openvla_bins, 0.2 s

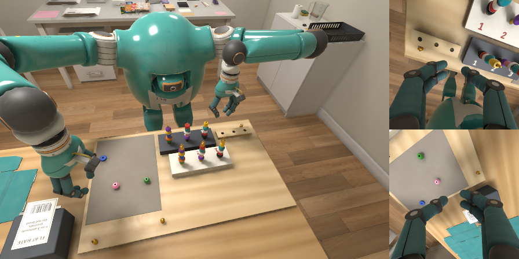R -271 128 475, -4 68 74, -23 71 -67, 22, tips 0 -21 146, 12 19 147, -12 19 147. L 106 -65 738, -4 68 73, -88 31 -35, 26, tips 0 22 146, 12 -21 146, -12 -21 147. Base. Camera 622, 5 -67 -74

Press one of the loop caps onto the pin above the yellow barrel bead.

128 128 128 128 128 128 46 128 128 128 128 128 128 128 128 128 150 131 146 131 109 107 52 128 128 128 128 128 128 128 128 128 128 128 128
